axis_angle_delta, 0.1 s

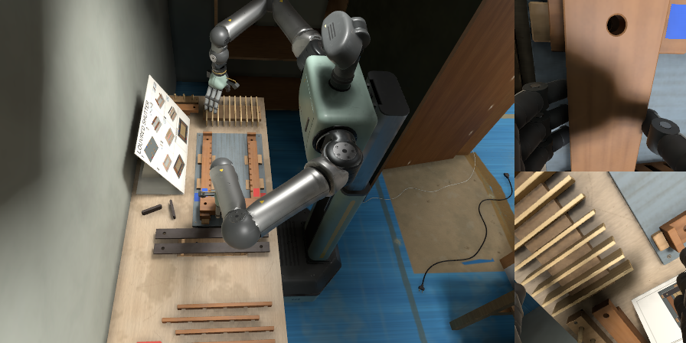R 420 -365 155, -1 0 -100, 50 87 0, 126, tips 0 -75 145, 23 74 147, 0 74 147, -23 74 147. L 397 126 54, 2 -14 -99, -3 -99 14, 55, tips 0 41 145, 23 -32 147, 0 -31 146, -23 -31 147. Base. Camera 414 855 1289, -10 -58 -81, -99 5 9

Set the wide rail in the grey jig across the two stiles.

right position: 0.0 0.0 0.0
left position: -0.4 0.0 -0.1; rotation: -0.36 0.90 -0.25 0.1; gripper: 4.0; thumb: 0.0 -2.7 -0.6; index: 0.0 1.7 -0.4; middle: 0.0 1.6 -0.4; ring: 0.0 1.5 -0.3
base: 0.0 0.0 0.0
